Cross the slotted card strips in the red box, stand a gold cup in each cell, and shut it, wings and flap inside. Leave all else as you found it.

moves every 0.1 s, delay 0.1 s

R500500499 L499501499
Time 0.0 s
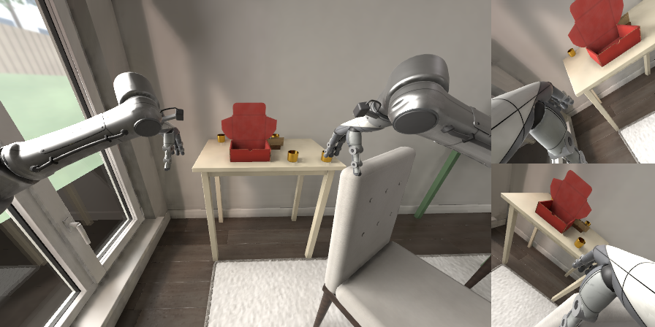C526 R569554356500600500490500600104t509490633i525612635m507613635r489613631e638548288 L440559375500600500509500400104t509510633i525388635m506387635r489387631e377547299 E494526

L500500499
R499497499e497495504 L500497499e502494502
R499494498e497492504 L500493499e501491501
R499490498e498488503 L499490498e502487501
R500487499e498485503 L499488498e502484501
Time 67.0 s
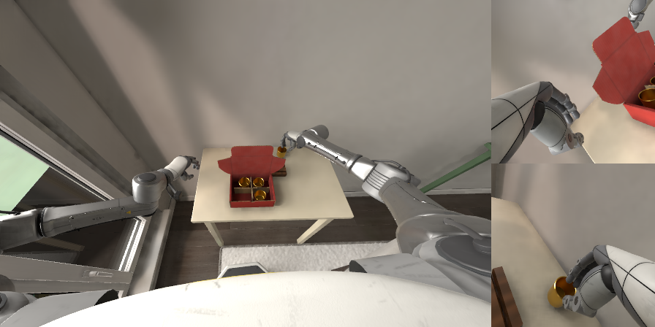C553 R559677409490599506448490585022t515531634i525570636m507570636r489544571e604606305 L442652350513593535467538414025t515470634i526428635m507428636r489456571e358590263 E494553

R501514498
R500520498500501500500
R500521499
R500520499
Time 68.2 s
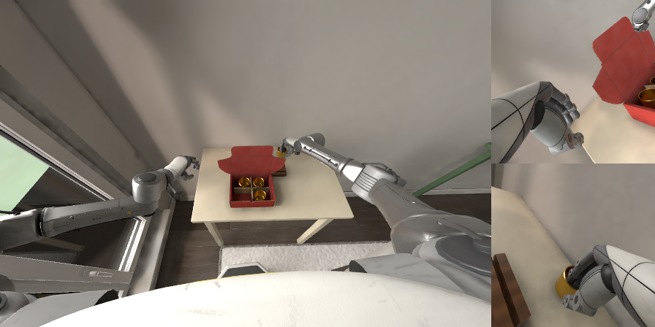C553 R559688409490599506449490585013t516535634i525565636m507565636r489544571e598610306 L442652350513593535467538414025t515470634i526428635m507428636r489456571e358590263 E494553

Rt501504501i500494500m500494500
Rt501503500i500495500m500495500
Rt501505500i500495500m500495500
Rt501506500i500495500m500495500
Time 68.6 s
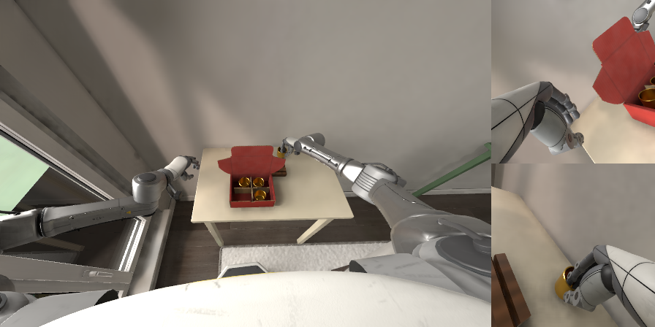C553 R559688409490599506449490585004t517539635i526559636m507559636r489544571e598610306 L442652350513593535467538414025t515470634i526428635m507428636r489456571e358590263 E494553

Rt500506499i499497499m500497499
Rt502516494i498492496m499493496r500500497
Rt503526488i497488494m498489493
Rt503528487i497486493m498488492r500500497
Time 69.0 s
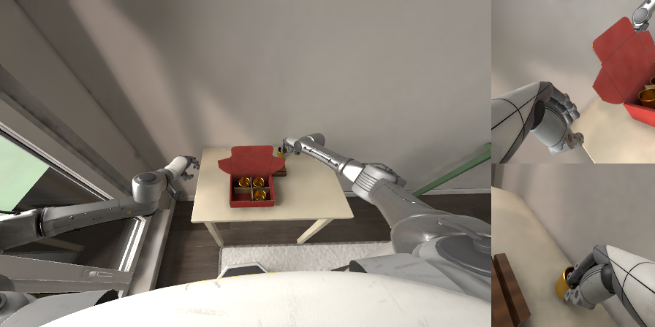C553 R559688409490599506449490585000t517541634i526557635m506557635r489544569e598610306 L442652350513593535467538414025t515470634i526428635m507428636r489456571e358590263 E494553

Rt503528488i496485494m499487493r500500497
Rt503528488r500500497
Rt503528488r500500497
Rt503528488r500501497
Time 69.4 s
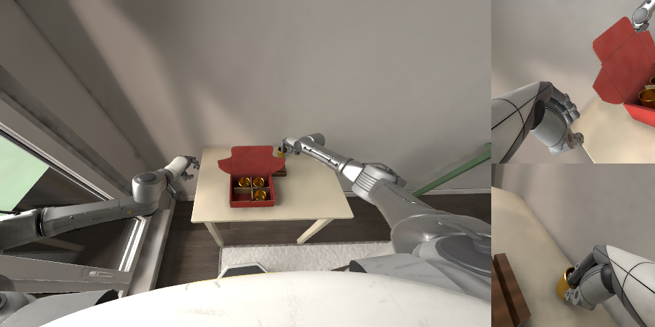C553 R559688409490599506449490585000t517541634i524557636m506556635r489544565e598610306 L442652350513593535467538414025t515470634i526428635m507428636r489456571e358590263 E494553

Rt502528488r500501497
R500499499t502528488r500501497
R500492499t502528488r500501497
R501484497t502527488i498484493
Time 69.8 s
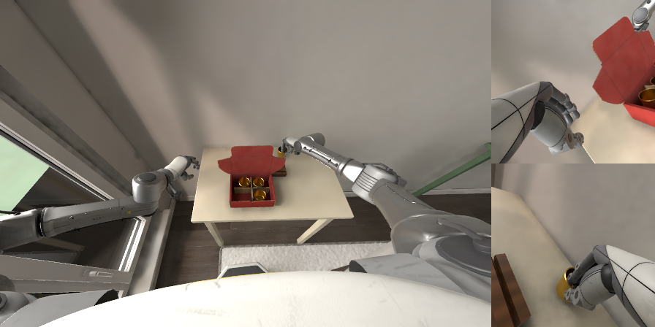C553 R559687409490599506449490585000t517541634i524558636m506556635r489545562e599609306 L442652350513593535467538414025t515470634i526428635m507428636r489456571e358590263 E494553

R504478485500498500500t502527488m500489494r500501499
R507477470500497500500t502527488
R509479457500496501500t502528488i495486494m499487493
R510483450500495501500t502528488
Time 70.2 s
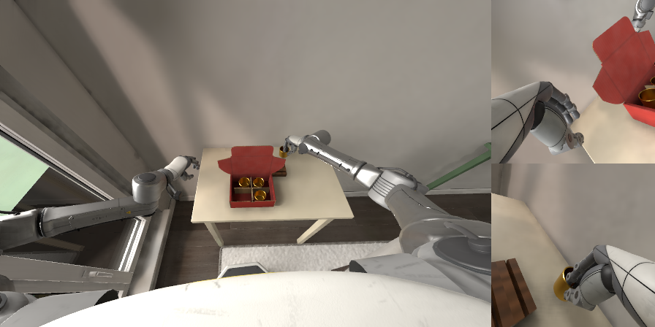C553 R562678399491599506446490584000t517541634i526556636m507557635r489546561e612608296 L442652350513593535467538414025t515470634i526428635m507428636r489456571e358590263 E494553

R510486447500494501500t502528488
R509486447500494501500t501527488i497484493
R507486447499494501500t501527488m500489494
R504485448499493501500t501527488
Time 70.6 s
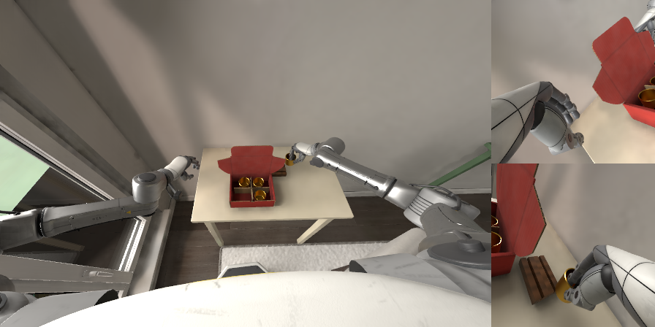C553 R565671377490599506440489579000t517541634i524558636m506556635r489546561e628605280 L441652351513593535467538414025t515470634i526428635m507428636r489456571e358590263 E494553

R499486447499492501500t501527488
R492486448500492501500t501527488
R481487452500491501500t500527488
R470489457499490501500t500527488
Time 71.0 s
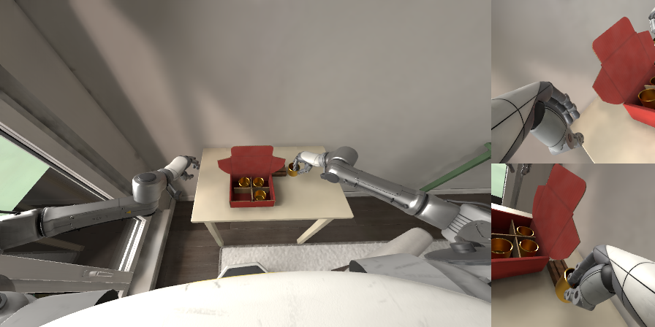C553 R562665357489599506431488572000t517541634i524558636m506556635r489546561e636600268 L441652351513593535467538414025t515470634i526428635m507428636r489456571e357590263 E494553

R460493465499490501500t500527488
R454496473499491500500t500527488
R450499478499492500500t500527488
R448500482500493501500t500527488
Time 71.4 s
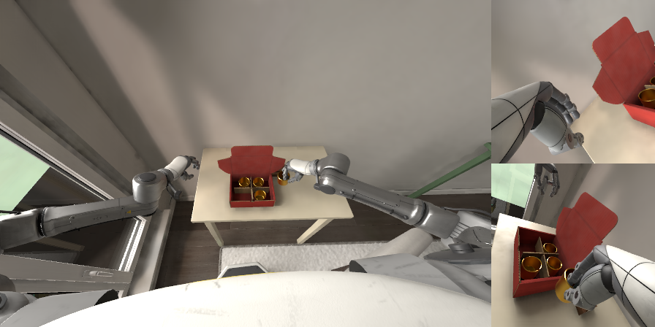C553 R544663345488599503423489562000t517541634i524558636m506556635r489546561e633606268 L441652351513593535467538414025t515470634i526428635m507428636r489456571e358590263 E494553

R447501485500493501500t499527488
R447502486500493501500t499527488
R447502488500494501500t499527488
R448503489500495500500t499527488
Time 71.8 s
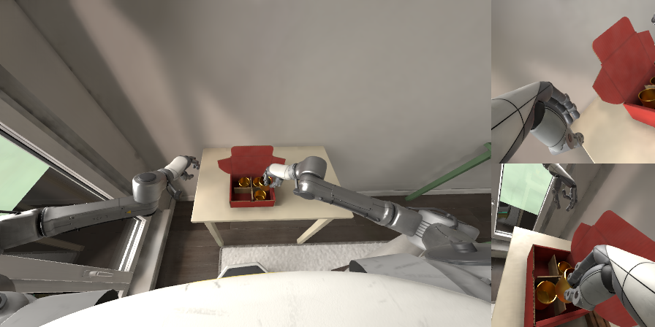C553 R522664339487599502417488555000t517541634i524558636m506556635r489546561e621617274 L442652351513593535467538414025t515470634i526428635m507428636r489456571e358590263 E494553

R450504490500495500500t499527488
R453504490500495501500t499527488
R464502492500496501500t498527488
R476501495t498527488
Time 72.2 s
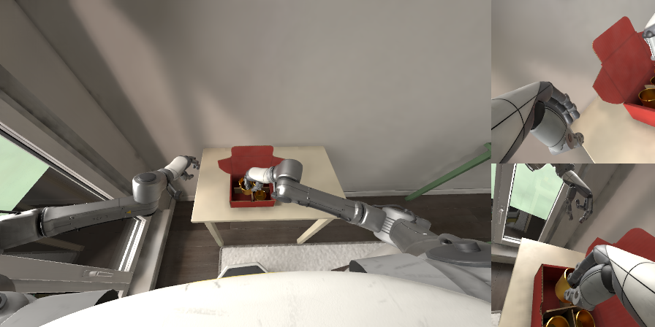C553 R503665336487599501414488549000t517541634i524558636m506556635r489546561e608625280 L442652351513593535467538414025t515470634i526428635m507428636r489456571e358590263 E494553

R489501496501499500500t498527488
Rt498527488
Rt498527488
Rt498527488
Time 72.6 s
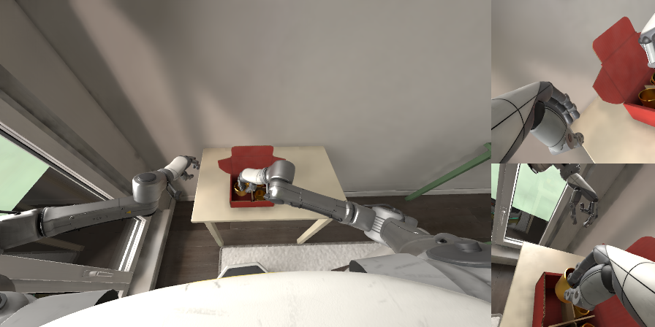C553 R500665335487599501413488548000t517541634i524558636m506556635r489546561e605626281 L442652351513593535467538414025t515470634i526428635m507428636r489456571e358590263 E494553

Rt497527488
Rt497527488
Rt497526488
R502501500t497526488
Rt497526488
R501500499t497526488
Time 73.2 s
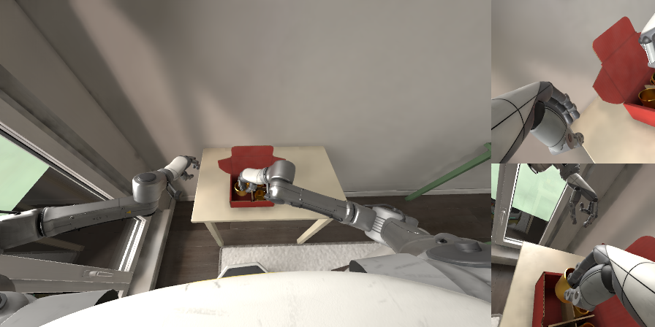C553 R500665335487599501413488548000t517541634i524558636m506556635r489546561e605626281 L442652351513593535467538414025t515470634i526428635m507428636r489456571e358590263 E494553

Rt496526488
Rt496526489
R500504499t496526489
R498511498t496526489
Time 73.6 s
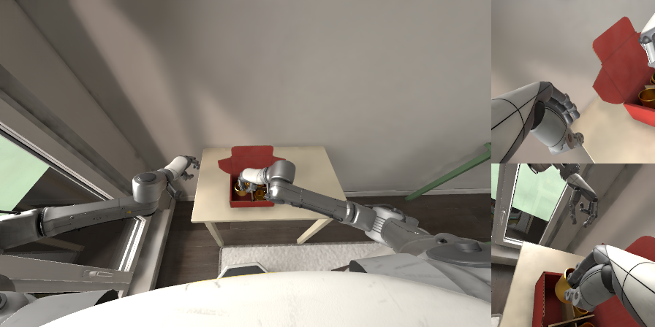C553 R500665335487599501413488548000t517541634i524557636m506556635r489546561e605626280 L442652351513593535467538414025t515470634i526428635m507428636r489456571e358590263 E494553

R497519497t496526489
R499526498t496526489
R500530498t496526489
R500531499t495526489
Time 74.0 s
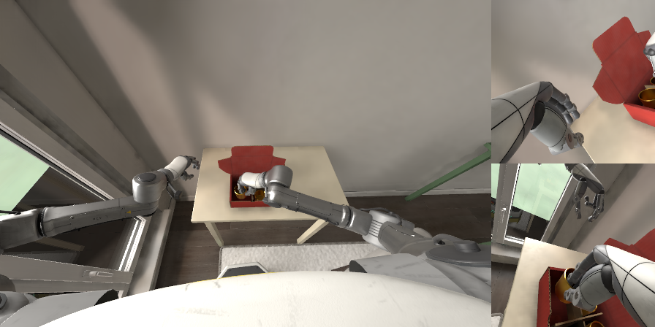C553 R499675335487599501413488548000t517541634i524557636m506556635r489546561e603629278 L442652351513593535467538414025t515470634i526428635m507428636r489456571e358590263 E494553

R501527499t495526489
R501523499t495526489
R500517499t495526489
R500512499t495526489m500490495
